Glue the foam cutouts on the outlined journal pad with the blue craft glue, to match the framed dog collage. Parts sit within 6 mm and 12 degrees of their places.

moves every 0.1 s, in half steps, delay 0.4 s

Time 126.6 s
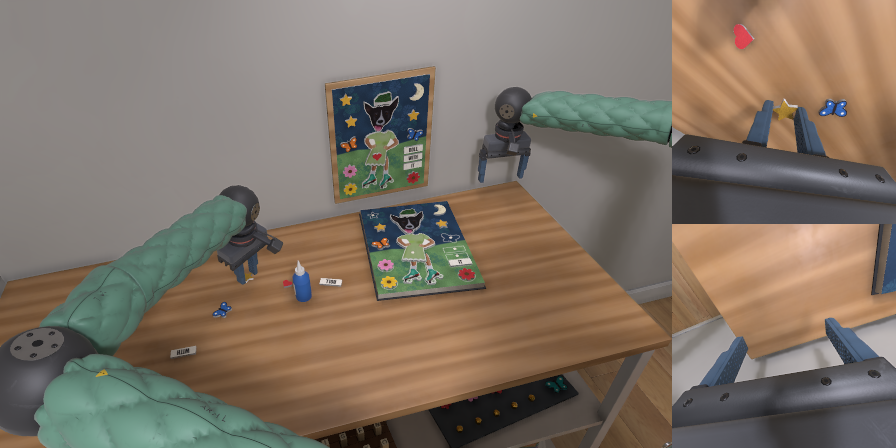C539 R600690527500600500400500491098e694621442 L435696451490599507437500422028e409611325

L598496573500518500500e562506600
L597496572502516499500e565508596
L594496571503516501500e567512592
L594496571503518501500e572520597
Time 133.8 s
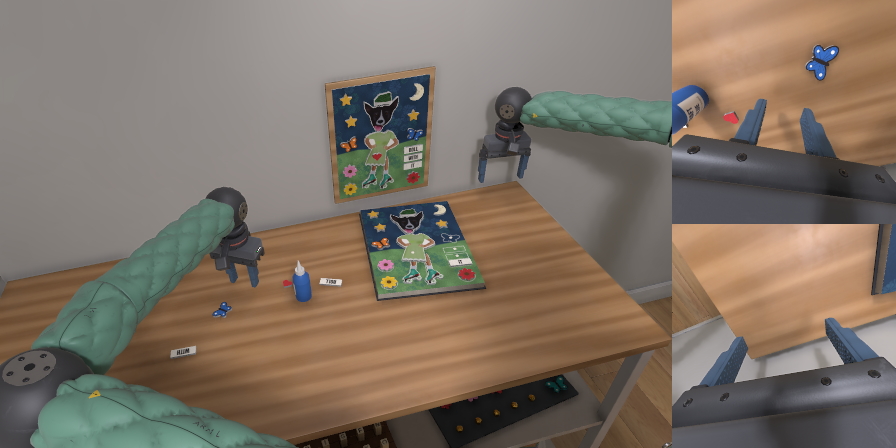C539 R600690527500600500400500491098e694622441 L429696443500600502406499533044e407616321

L498510497
hold
hold
hold
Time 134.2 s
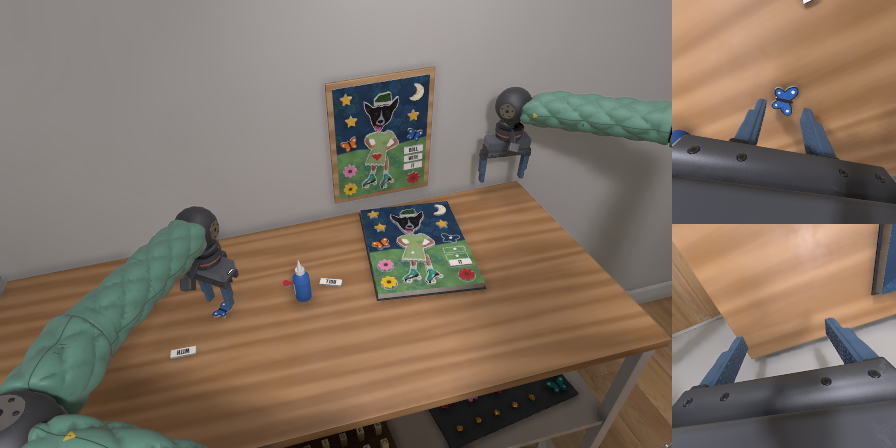C539 R600690527500600500400500491098e694622441 L418701434501600500410500543044e403619310

hold
L503496498
L506496499
hold
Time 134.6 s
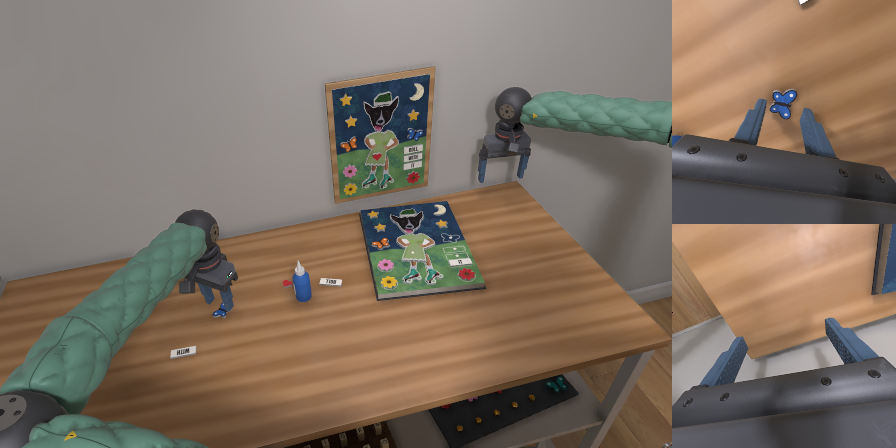C539 R600690527500600500400500491098e694622442 L418702434500600500410500544044e403620310

L504496500
hold
hold
L503506498
L503518498
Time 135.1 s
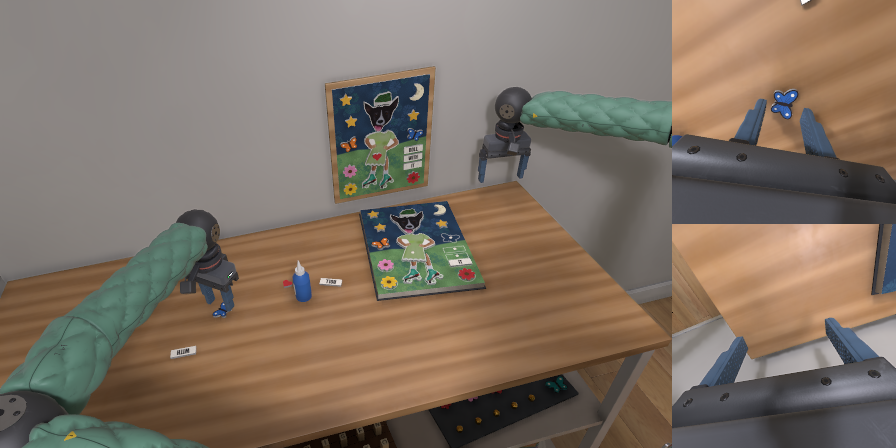C539 R600690527500600500400500491098e694622442 L418702434500600500410500544044e403620310

L503522498
L503518498
L502508499
L502504499
hold
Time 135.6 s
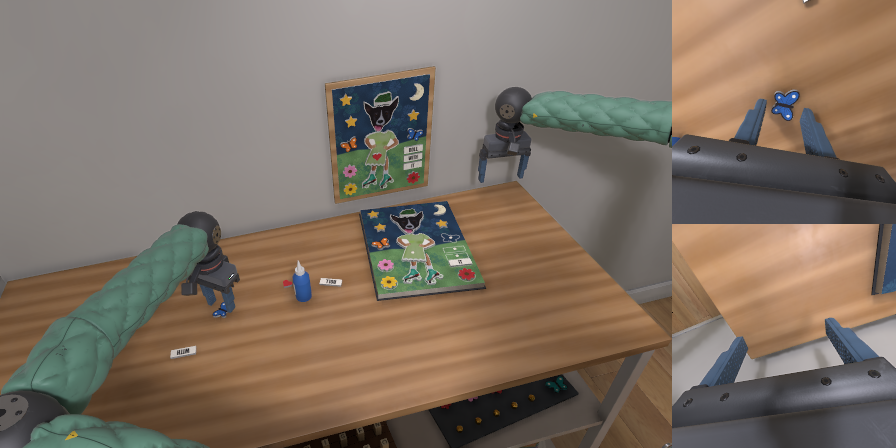C539 R600690527500600500400500491098e694622441 L419704434500600500410500544044e403621310

hold
hold
L503496498500500500480
hold
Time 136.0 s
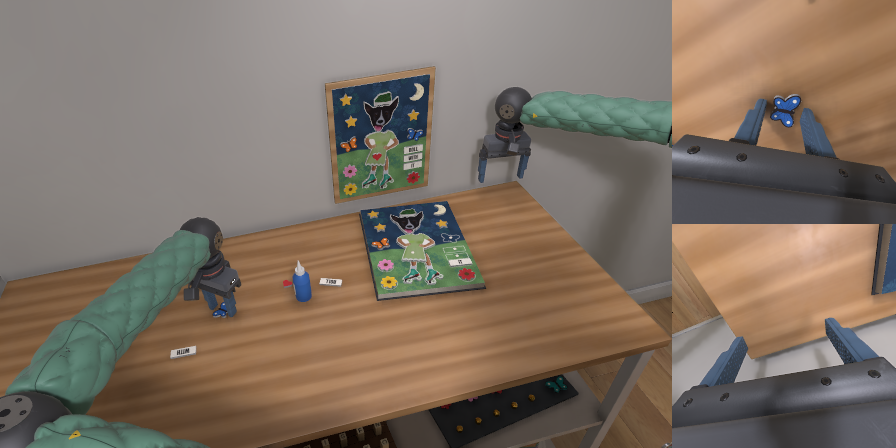C539 R600690527500600500400500491098e694622441 L419707434500600500410500544044e403622310

hold
L502496499
hold
hold
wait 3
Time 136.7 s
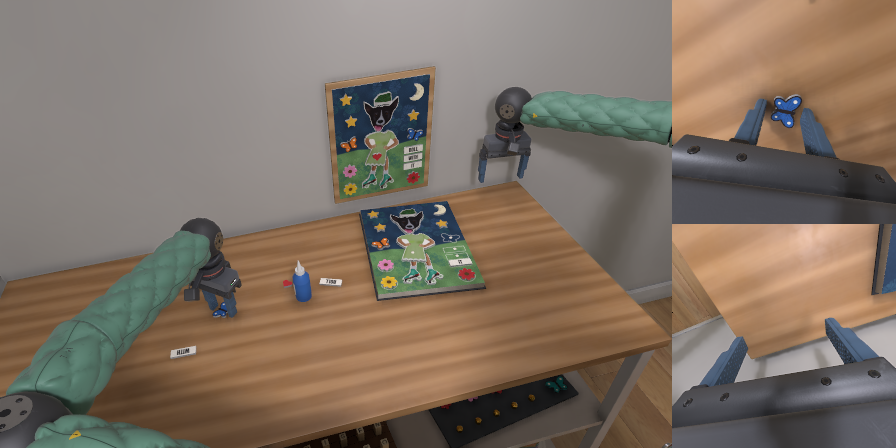C539 R600690527500600500400500491098e694622441 L419708434500600500410500544039e403622311

hold
L503478501500502500500
L509460506500506500500
L530444529500514500500e514480545
L554440553500522500500e524476577
L573456575500528500500e533484598
L582480583500530500500e539496608
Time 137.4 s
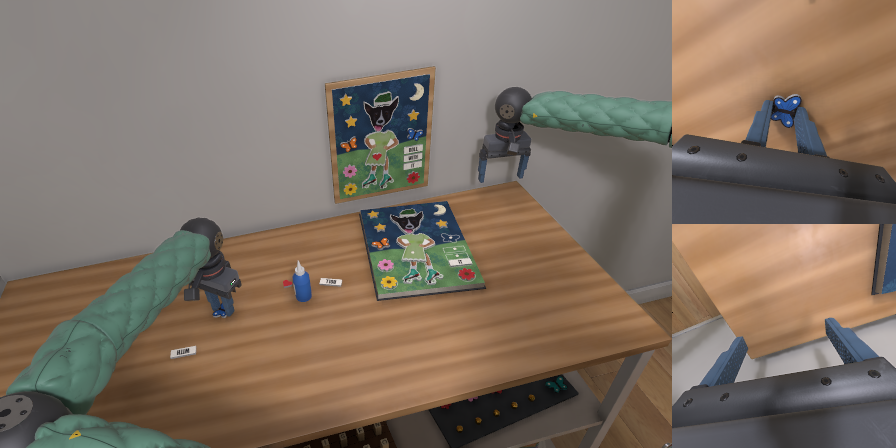C539 R600690527500600500400500491098e694622441 L419707434500600500410500545029e403622310

L583494585500530500500e546498615
L583496585501530502500e550500615
L587496583501530502500e555506614
L591496578501530502500e557508606
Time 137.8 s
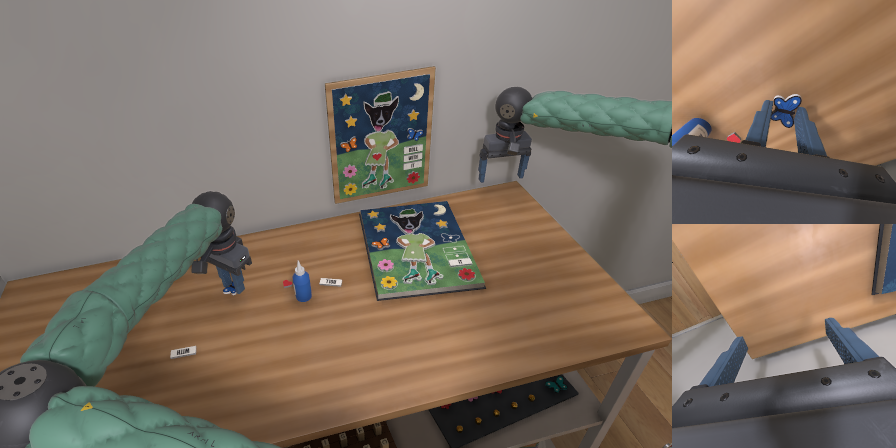C539 R600690527500600500400500491098e694622441 L428697444500600500418500557029e407617320

L600494565502528499500e557506599
L606496552502528499500e555506588
L613496533500530500500e551510579
L619496520500530500500e549510571
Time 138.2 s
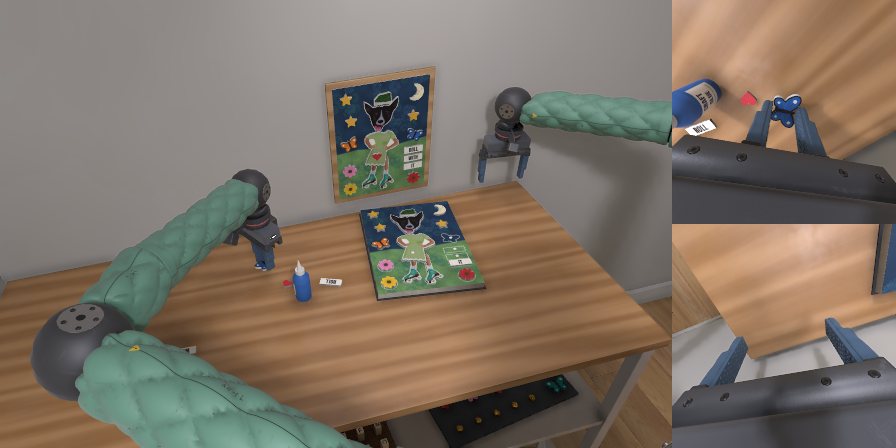C539 R600690528500600500400500491098e694622442 L444697462500600499431500573029e415616340

L618496511500530500500e547508565
L618496511502530499500e549508564
L618496509502528499500e553504562
L618496509500528500500e556508564
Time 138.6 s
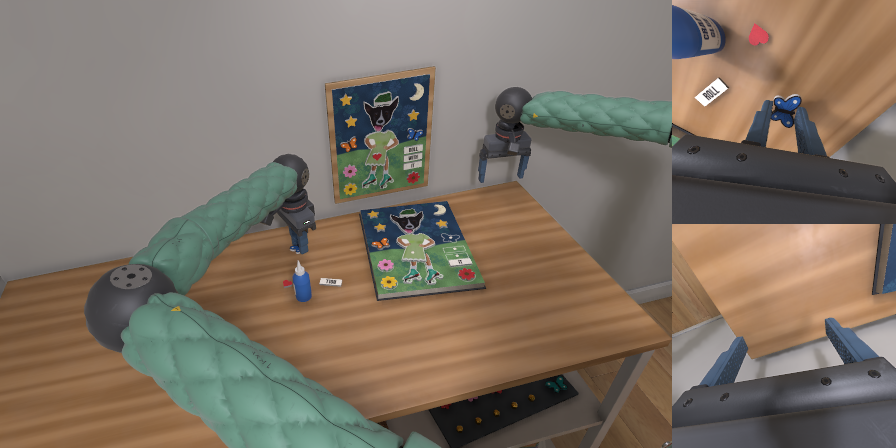C539 R600690528500600500400500491098e694622441 L466696473500600500448500586029e424615355

L620496508500530500500e560510566
L621496509500530500500e563512567
L620498508502530499500e567510566
L618498509502530499500e569516565
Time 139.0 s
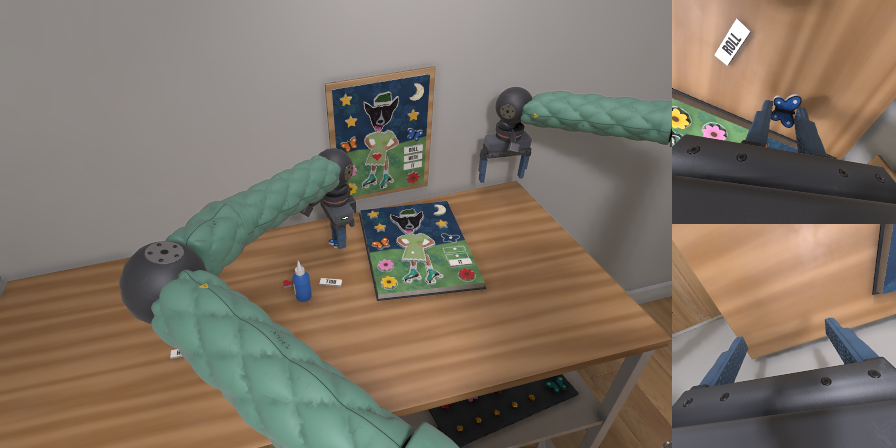C539 R600690528500600500400500491098e694622441 L490696476500600500467500594029e432614365

L618496509501530497500e574514565
L617496510499528498500e578514565
L618498509500530500500e581516562
L615500506500528500500e582520560
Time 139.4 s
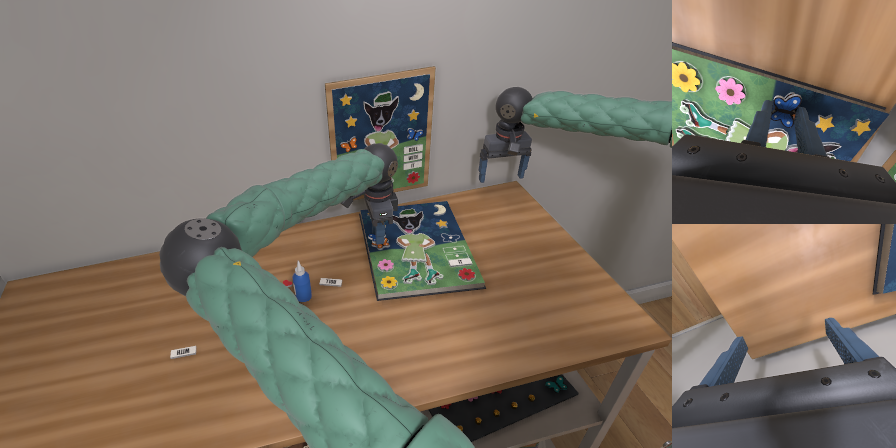C539 R600690528500600500400500491098e694622441 L514696479500600500488500599029e443614377

L605502505502526499500e575524552
L581504506502520499500e564524542
L556508503502516499500e547522530
L531510500500510500500
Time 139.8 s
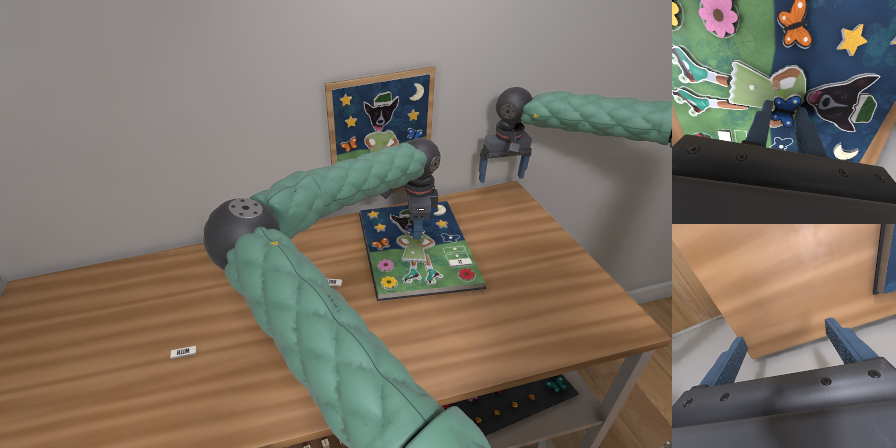C539 R600690528500600500400500491098e694622441 L539696481500600500509500600029e457614388

L509504499
hold
hold
hold
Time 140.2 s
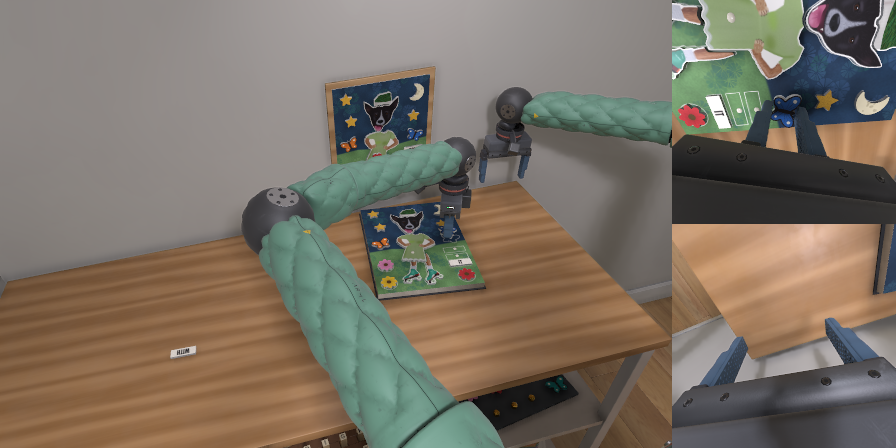C539 R600690528500600500400500491098e694622441 L557698483500600500524500597029e468616395

hold
hold
L495498496
hold
hold
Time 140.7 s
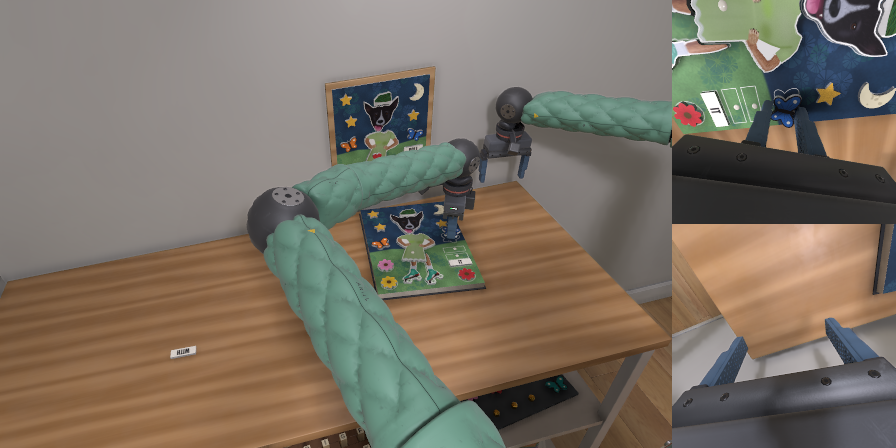C539 R600690528500600500400500491098e694621441 L558699483500600500526500597029e469616396

hold
L501506497
L501516497502498499500
L501518497
L499512498
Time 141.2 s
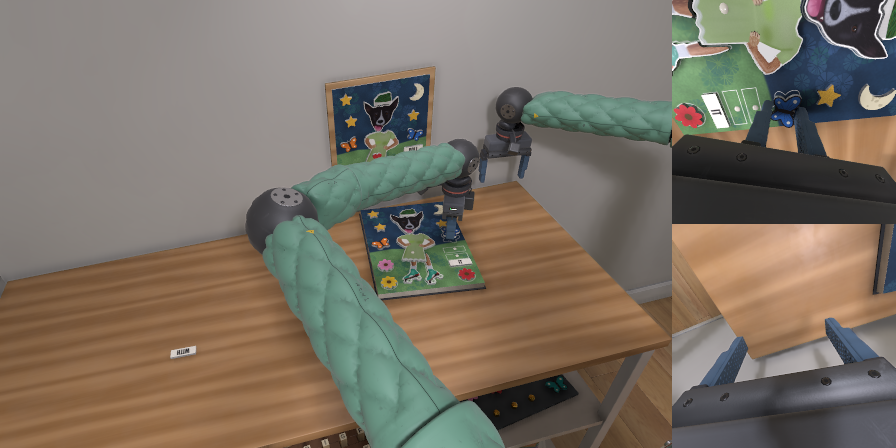C539 R600690528500600500400500491098e694621441 L558699483500600500526500597029e469616396

L501506497
L500502496
hold
L499498498
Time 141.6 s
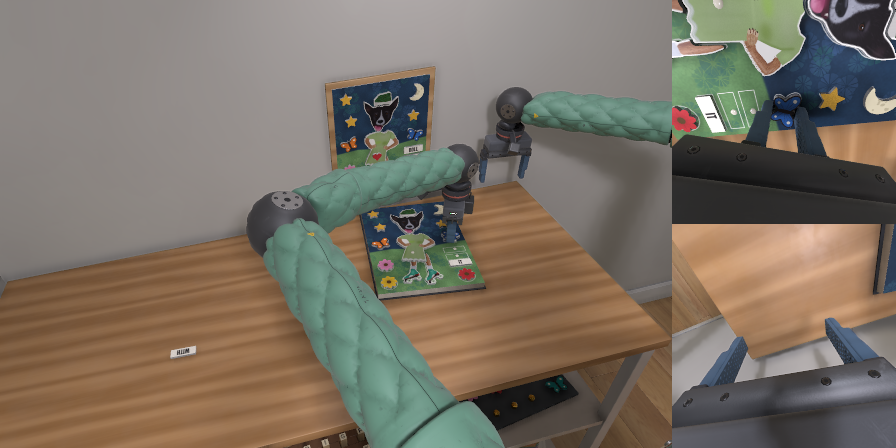C539 R600690528500600500400500491098e694621441 L558702483500600500525500597029e469618396

hold
hold
L499498498500500500510
hold
hold
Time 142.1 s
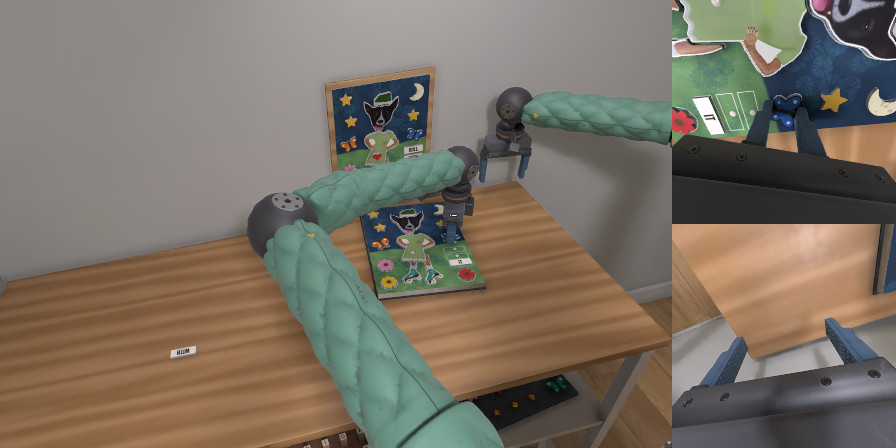C539 R600690528500600500400500491098e694621441 L558703483500600500525500597029e469619396

hold
hold
L498496497
hold
hold
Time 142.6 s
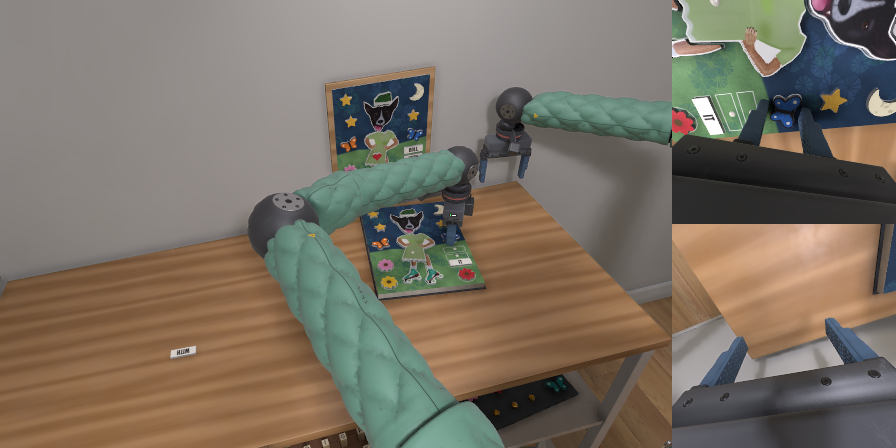C539 R600690528500600500400500491098e694621441 L558703483500600500525500597039e469619396

hold
L493482497500496500528
L482466490500490500500
L449460478500468500500e468482480
L414468464500448500500e440482460
L391480457500436500500e426490449
L387490455500434500500e428498448
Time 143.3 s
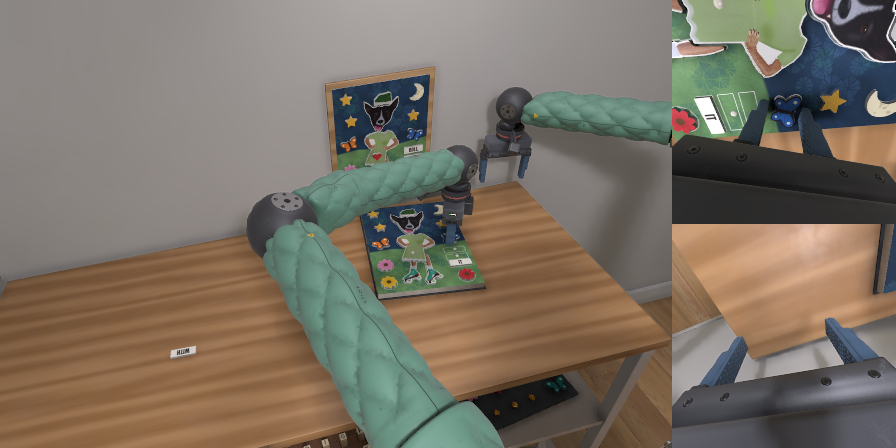C539 R600690528500600500400500491098e694621441 L557702483500600500523500597039e469619396

L390498456500434500500e431500446
L391498457500434500500e431502442
L391496457500436500500e435504441
L387496455498434501500e440502441
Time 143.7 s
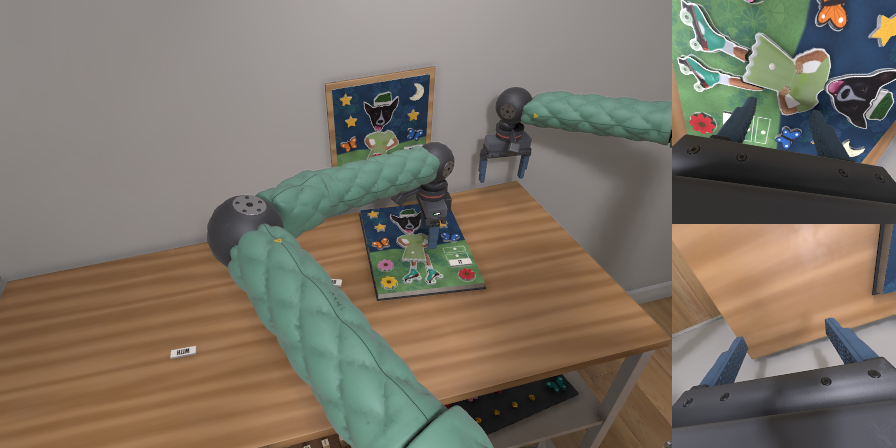C539 R600690527500600500400500491098e694622441 L540696475500600500487500599067e456613387

L384498454498434501500e439506437
L387498455500434500500e444504436
L390500456500434500500e445510435
L394500458499436498500e452510438
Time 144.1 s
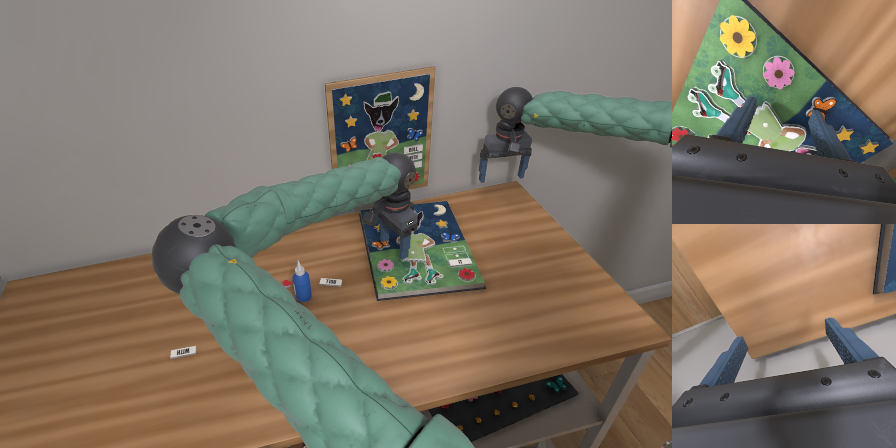C539 R600690528500600500400500491098e694622441 L518696467500600501444499583067e440611373

L404510463499442498500e460516447
L424520469500452500500e472520463
L455524481499466503500e490516487
L480520491498480501500
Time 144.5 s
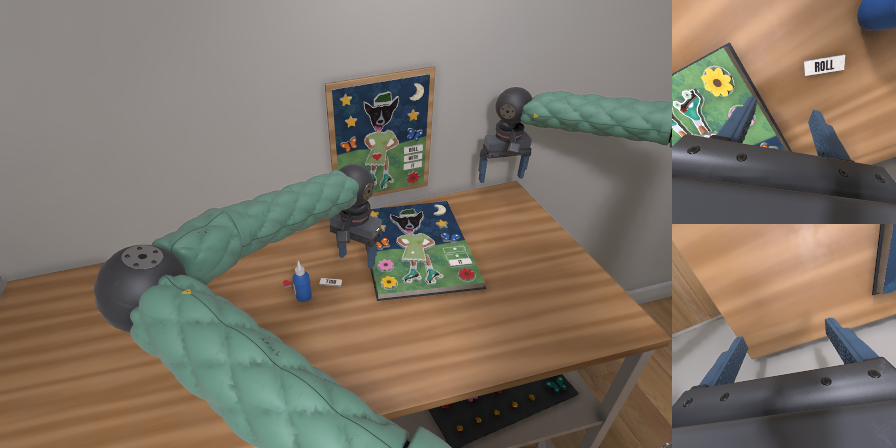C539 R600690528500600500400500491098e694622441 L495696458500600500412500547067e427610357

L496510498500492500500
hold
hold
hold
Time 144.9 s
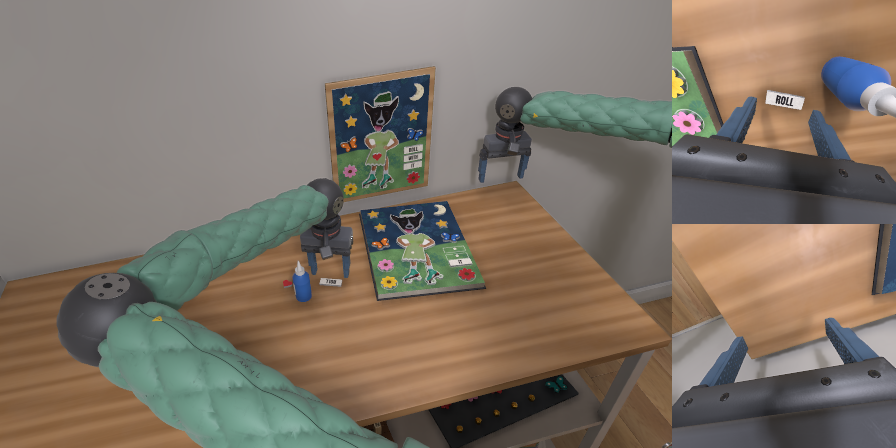C539 R600690527500600500400500491098e694622441 L481701453500600500402500518067e419612347

L501498497
hold
L503500498
L504498500
hold
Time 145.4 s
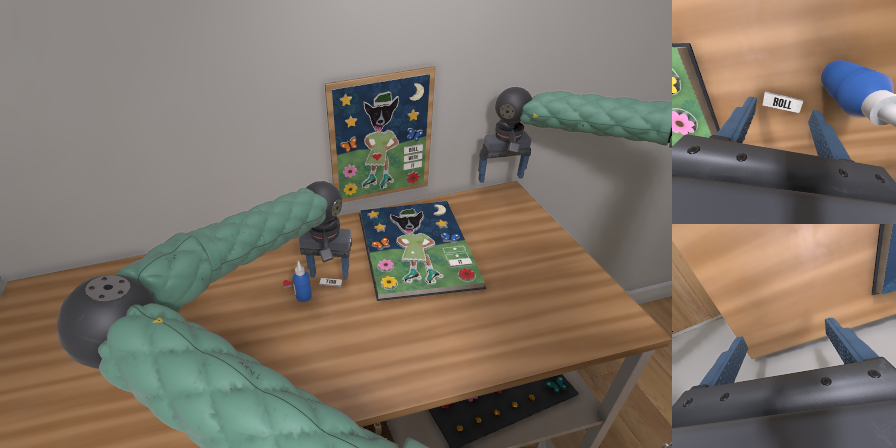C539 R600690527500600500400500491098e694622441 L481702453500600500401500516067e419612346

hold
hold
L501508497
L502520496
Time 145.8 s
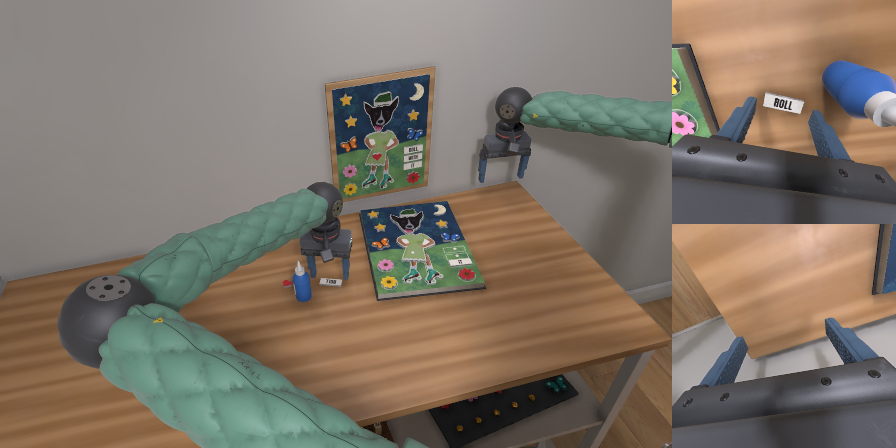C539 R600690528500600500400500491098e694622441 L481702453500600500401500516067e419613346

L502524496
L501518497
L501510497
L502504499
hold
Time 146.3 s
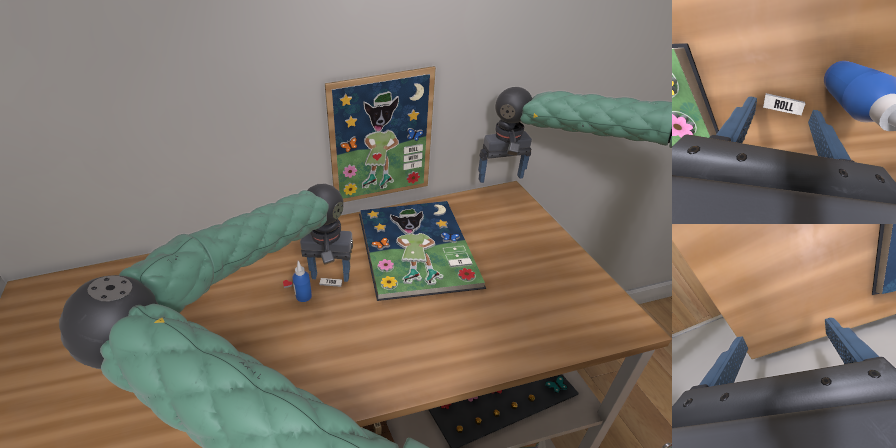C539 R600690527500600500400500491098e694622441 L481704453500600500401500516067e419614347

hold
hold
hold
hold
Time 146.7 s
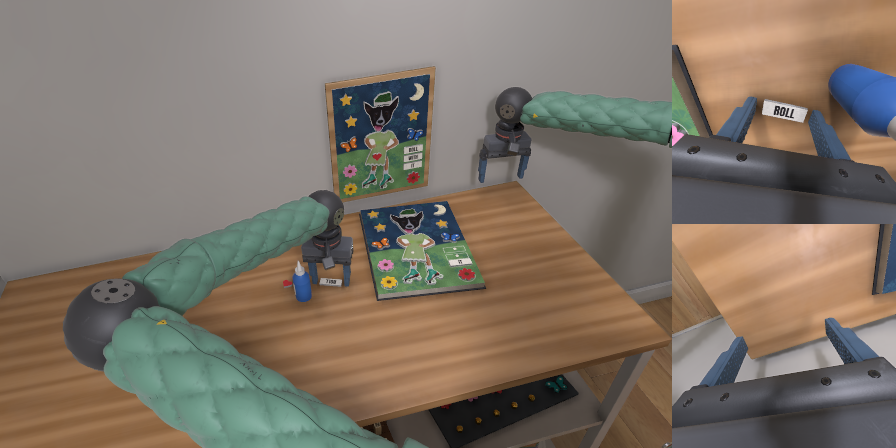C539 R600690528500600500400500491098e694622441 L481708452500600500401500516067e419615347

hold
hold
L501496497500500500481
hold
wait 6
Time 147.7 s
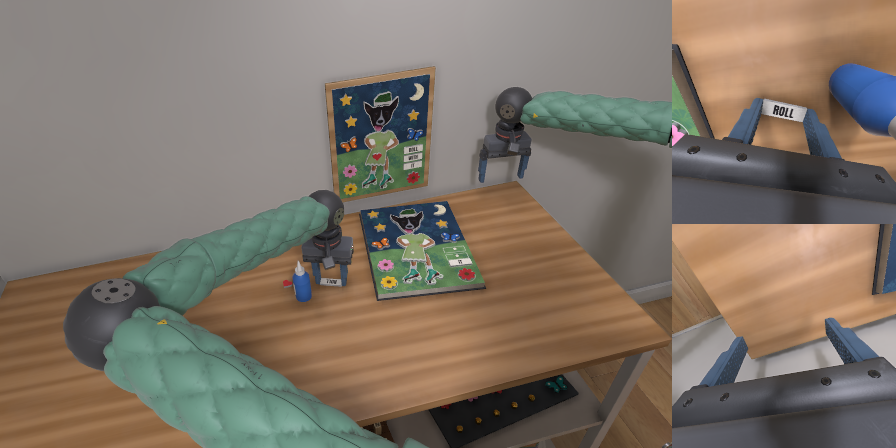C539 R600690528500600500400500491098e694622441 L481708453500600500401500516052e419615347

L502480499500506500500
L507464500500514500500
L528448506501542502500e519484526
L551446510501570502500e526484538
L573458516498586501500e536492553
L584478518498590501500e541504562
L588492520500590500500e547510567
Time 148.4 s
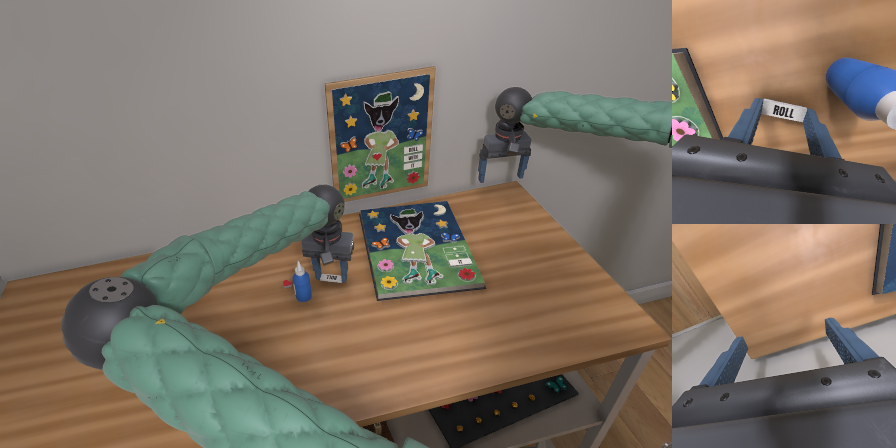C539 R600690528500600500400500491098e694622441 L482703453500600500403500524052e419614347

L588496520500590500500e548510566
L590496519500590500500e551512567
L590496519502590499500e553514566
L590498519502592499500e555518565
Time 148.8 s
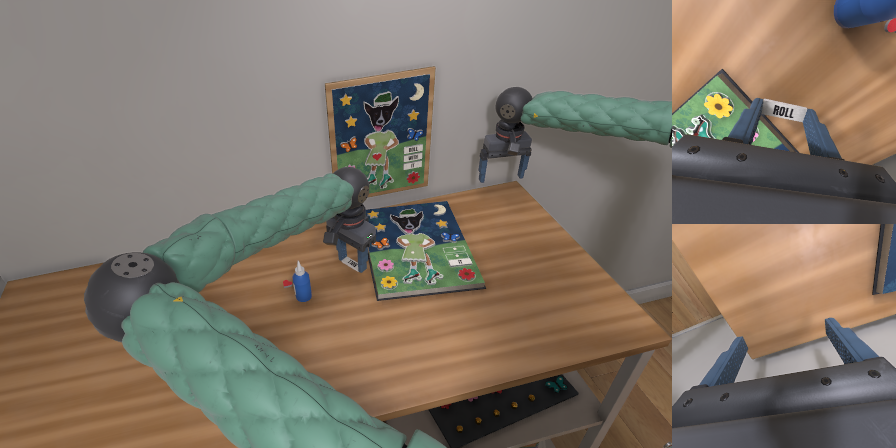C539 R600690528500600500400500491098e694622441 L497696457500600500433500574052e424611355

L585498520500590500500e555520562
L588498520500590500500e562518565
L587498519500588500500e562520562
L587496519502590499500e563520560
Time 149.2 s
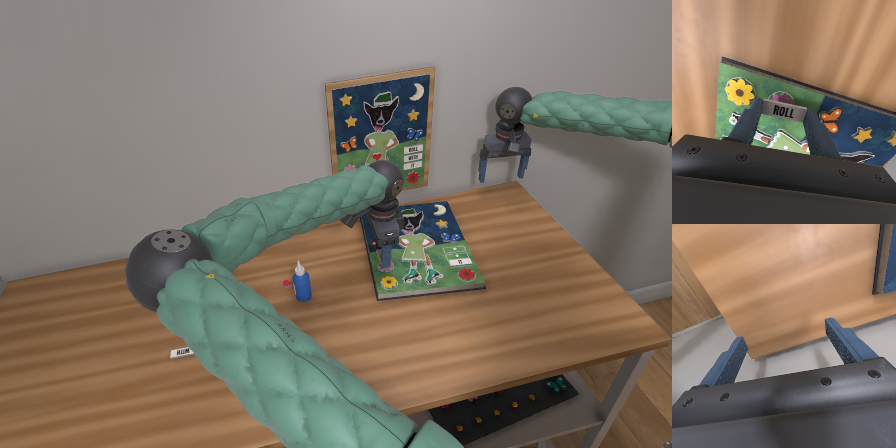C539 R600690528500600500400500491098e694622441 L515696461500600500491500600052e433611366

L585496520502588499500e564522557
L587496519502590499500e565524556
L587500519500588500500e571528557
L574504517500580500500e563526548
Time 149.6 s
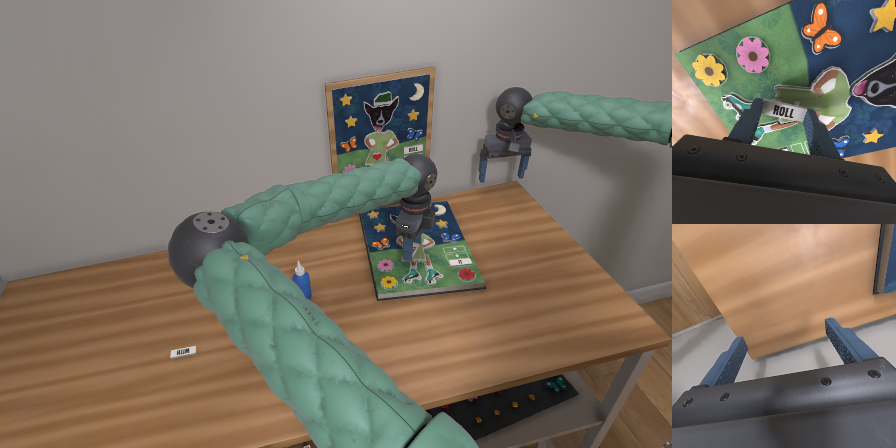C539 R600690528500600500400500491098e694622441 L533697466499600500552501585052e444613378

L560506512500566500500e552526538
L540506508502546499500e539524528
L520508502502526499500e526520519
L506506499499514498500
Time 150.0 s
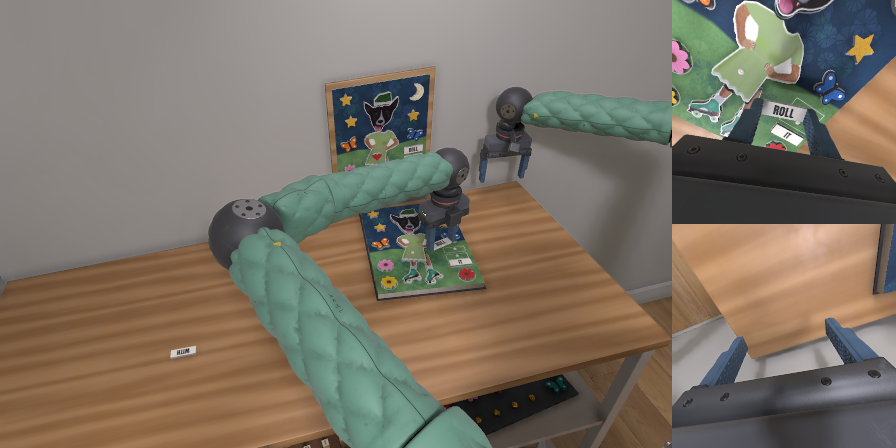C539 R600690528500600500400500491098e694622441 L551697470500600500592501539052e456615388

hold
L499498498500500500500
hold
hold
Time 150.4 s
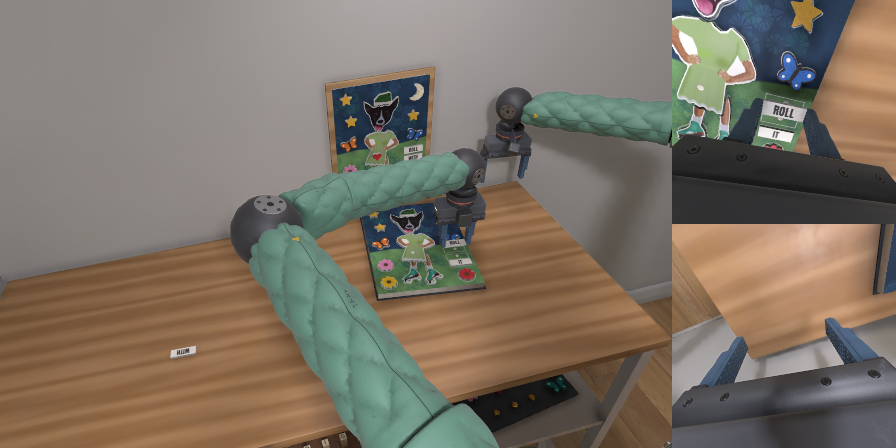C539 R600690528500600500400500491098e694622441 L559699472500600500600500510052e463617392

hold
hold
L498496497
L495496496
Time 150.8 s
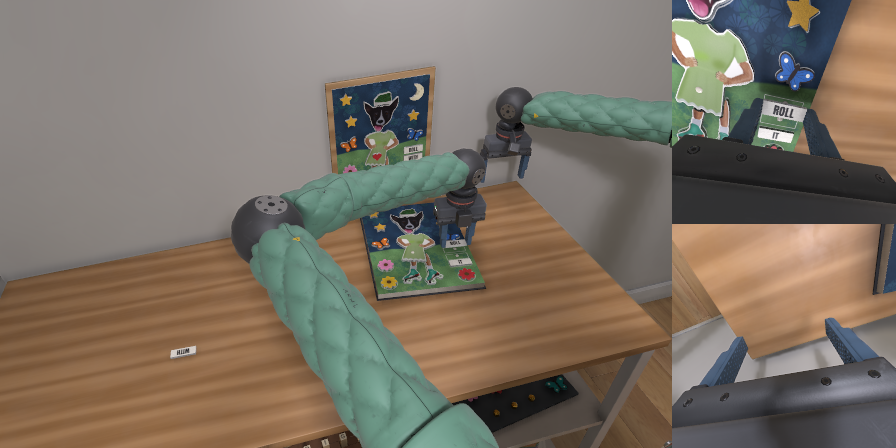C539 R600690528500600500400500491098e694622441 L559699472500600500600500509052e463618393

hold
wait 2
L501506497
L501514497
L501518497
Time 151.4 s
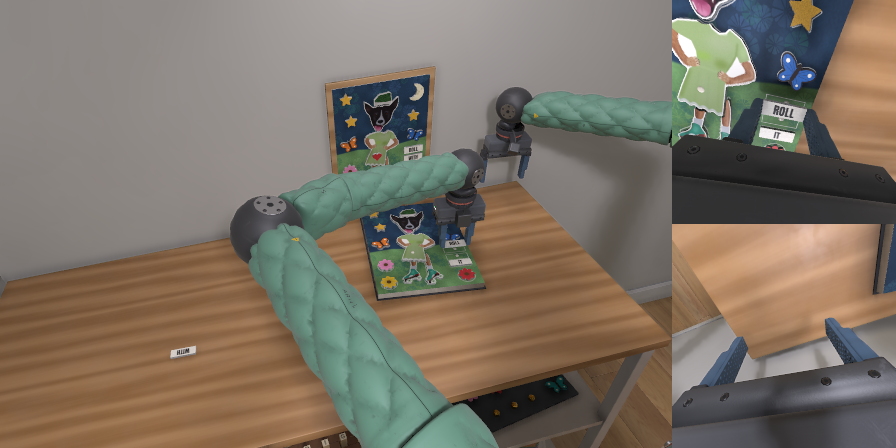C539 R600690528500600500400500491098e694622441 L558699472500600500600500509052e463617392

L499512498
L498506497
L498502497
hold
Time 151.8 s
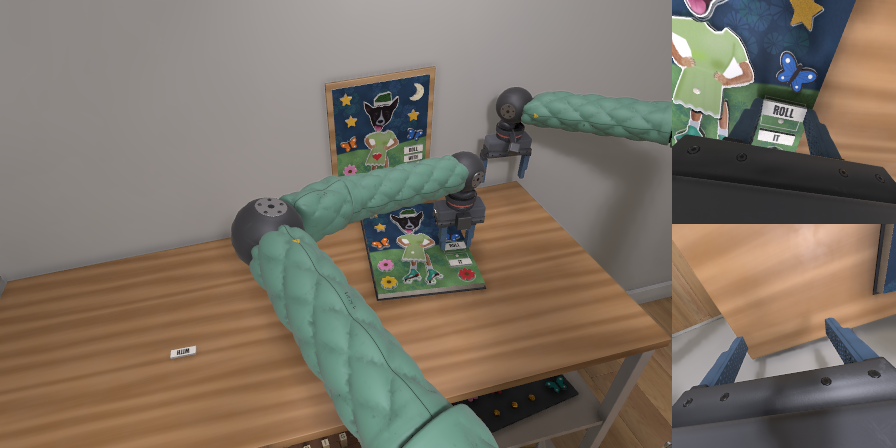C539 R600690528500600500400500491098e694622441 L558701472500600500600500509052e463619393

hold
hold
hold
L501498497500500500511
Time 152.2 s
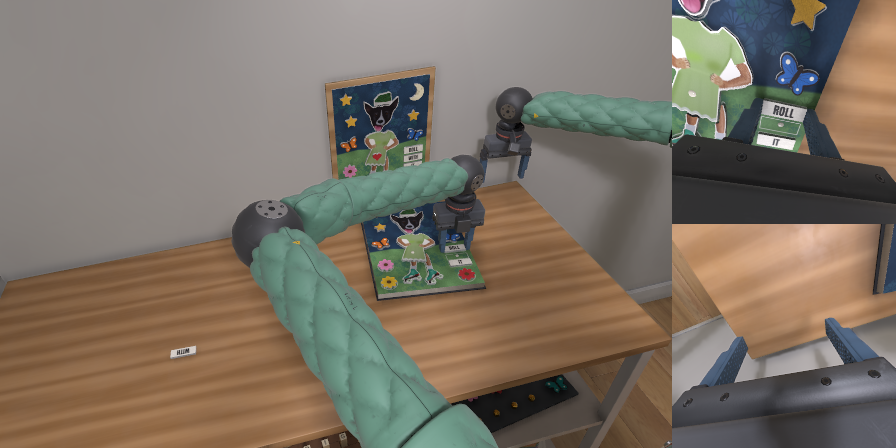C539 R600690528500600500400500491098e694622441 L558703472500600500600500509052e463620393

hold
hold
L499498498
hold
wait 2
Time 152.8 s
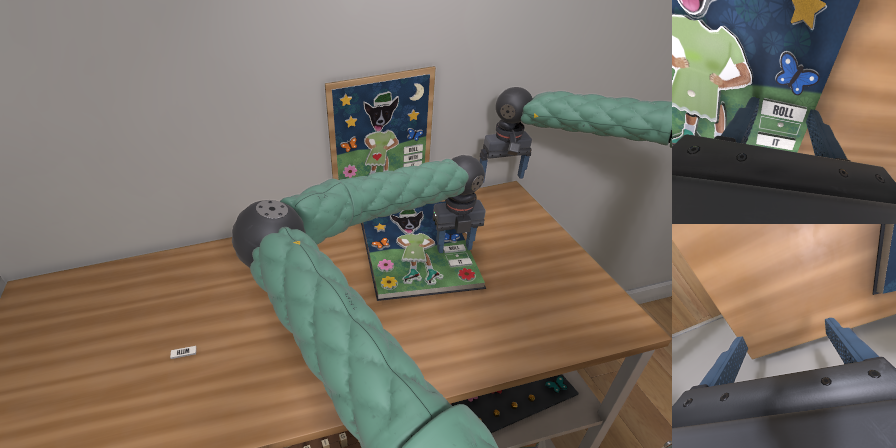C539 R600690528500600500400500491098e694622441 L559703472500600500600500509063e463620393

L493482497
L482468497500496500500
L448460500501488497500e476490484
L415466499499480498500
L391476499499474498500
L387492497499472498500e444512459
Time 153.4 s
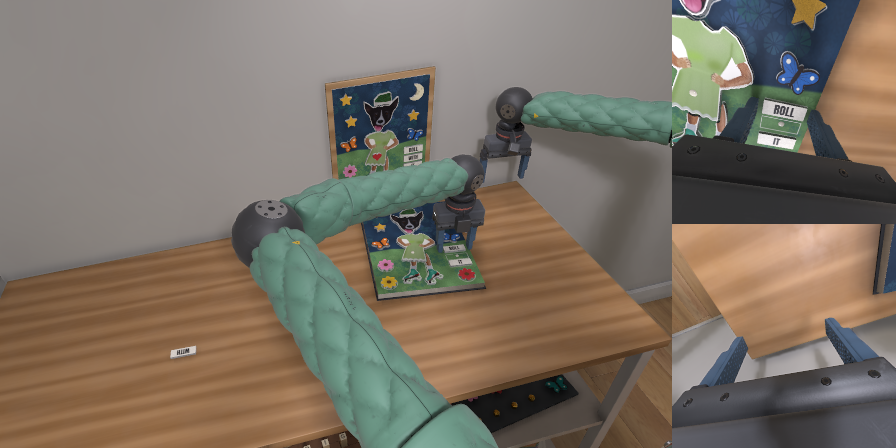C539 R600690528500600500400500491098e694622441 L558702472500600500600500509063e463620393

L387498500499474498500e450508461
L391498499499474498500
L391496499499474498500
L384496499498474501500e458514463
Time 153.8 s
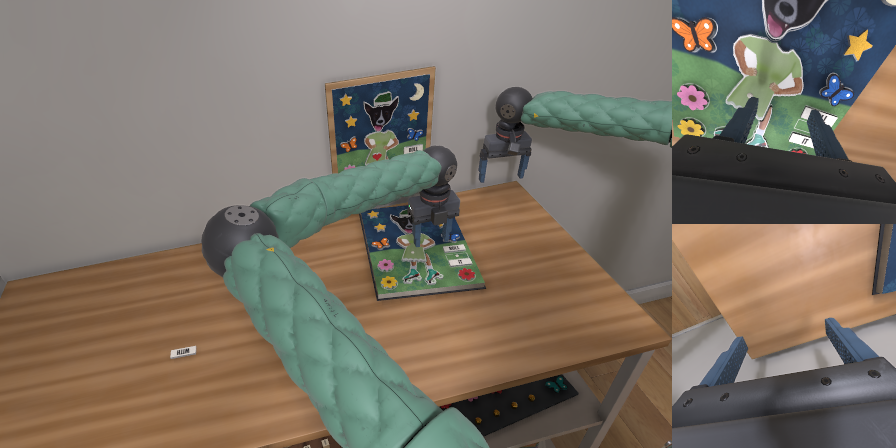C539 R600690527500600500400500491098e694621441 L541696472501600499597499524063e453617386

L388496499498476501500e464510466
L391496499499474498500e469508470
L388498499499474498500
L388496499500474500500
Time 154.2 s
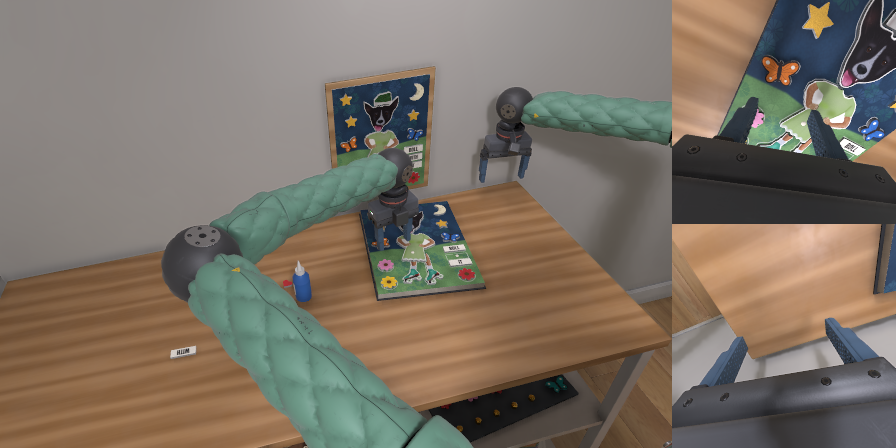C539 R600690528500600500400500491098e694622441 L518696473502600499591498542063e441617375

L387498493498474501500e472518470
L392498485497474499500e474512469
L394496470497474499500e469506458
L399498455499474498500e463510448
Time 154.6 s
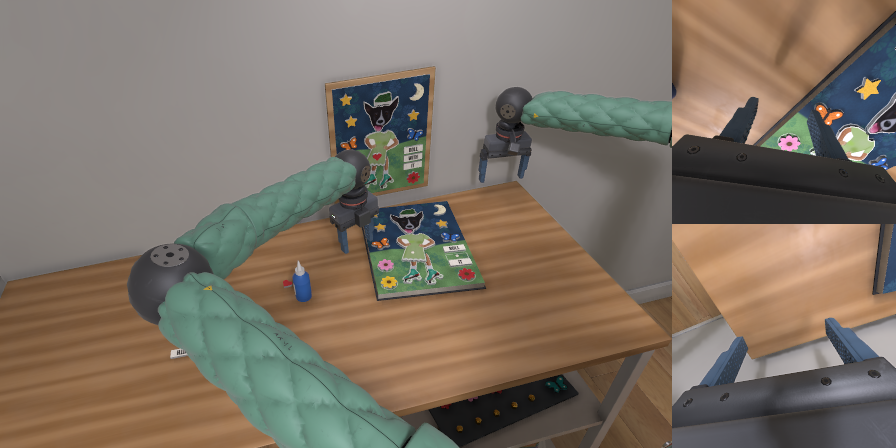C539 R600690528500600500400500491098e694622441 L495696473503600498582498557063e432617366

L409496441500474500500e459508438
L414502431498474501500
L434512435497478499500
L446520447497482499500
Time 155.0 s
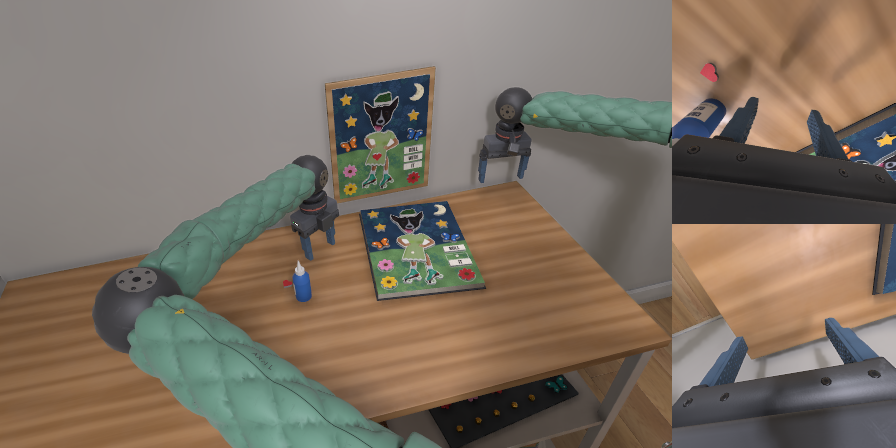C539 R600691528500600500400500491098e694622441 L473696468504600497570499572063e424618355

L468522468498488501500
L488520484498492501500
L499510494
L501500497500498500500
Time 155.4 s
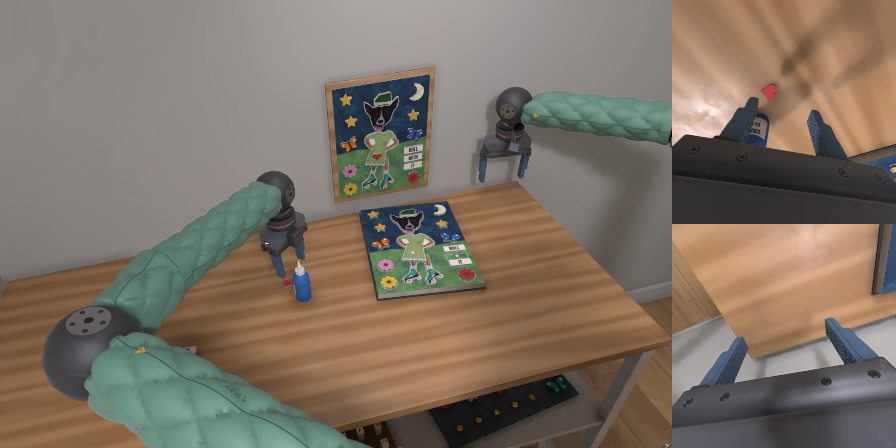C539 R600690527500600500400500491098e694622441 L457698456505600497557499582063e414619340

hold
hold
hold
hold
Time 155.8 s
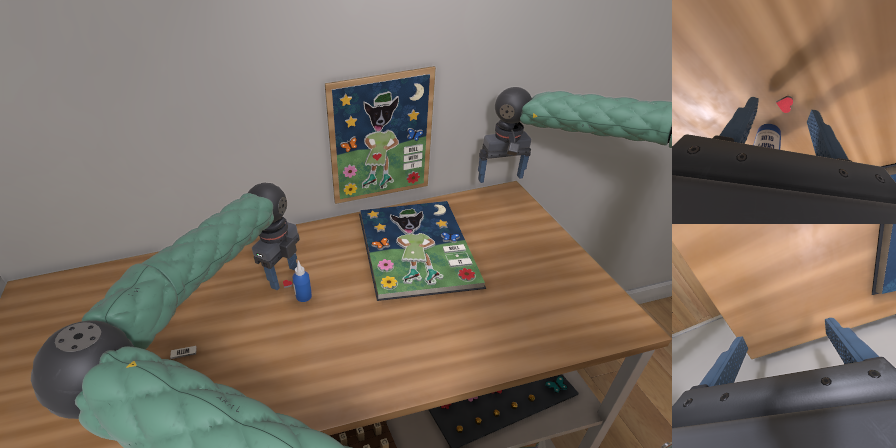C539 R600690528500600500400500491098e694622441 L453702453505600497553500585063e412622335

L504496500
L506496501
L506496501
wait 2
L502508496500502500473e508504516
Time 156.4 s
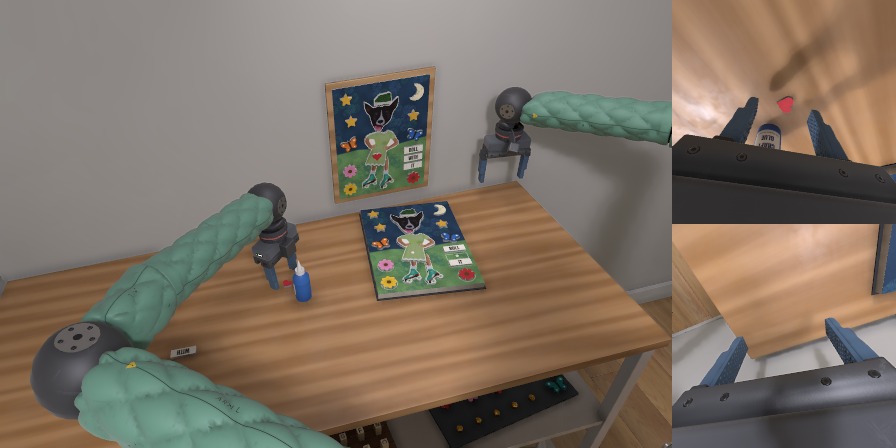C539 R600690527500600500400500491098e694622441 L454702453505600497552500585063e412622335

L501520494
L501524494
L501518497
L502510499
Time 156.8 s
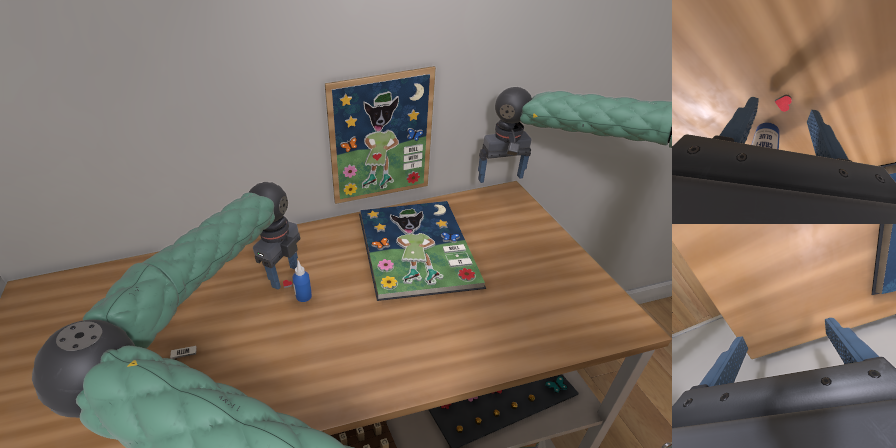C539 R600690527500600500400500491098e694622441 L454702453505600497552500585063e412622336

L502504499
hold
L501498497
hold
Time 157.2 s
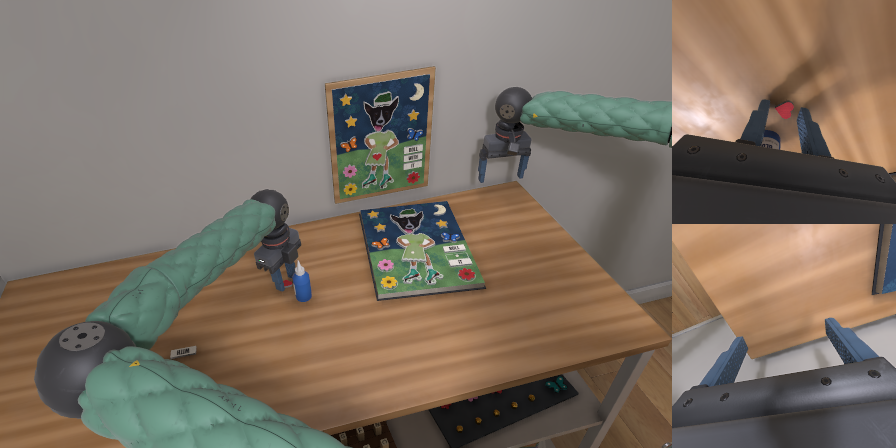C539 R600690528500600500400500491098e694622441 L454707453505600497553500585036e412623336

hold
L502496499500500500480
hold
hold
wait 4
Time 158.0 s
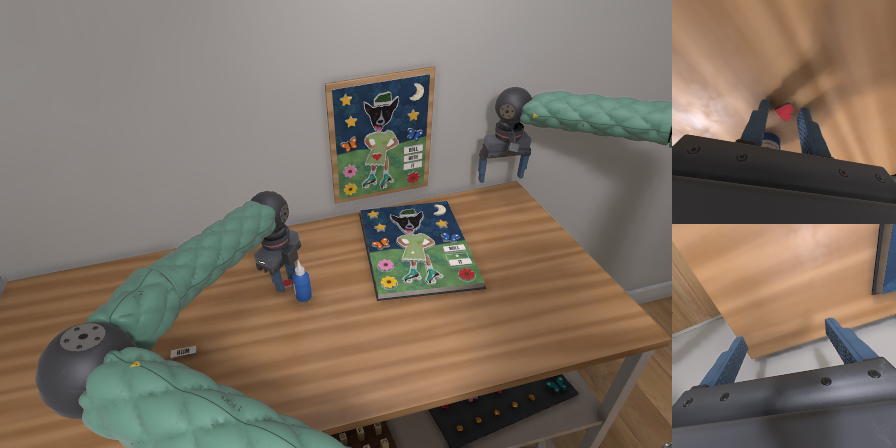C539 R600690528500600500400500491098e694622441 L454707453505600497553500585036e412623336

hold
L503480501
L506462506500498500500
L520444528501490502500e522480538
L537442555501482502500
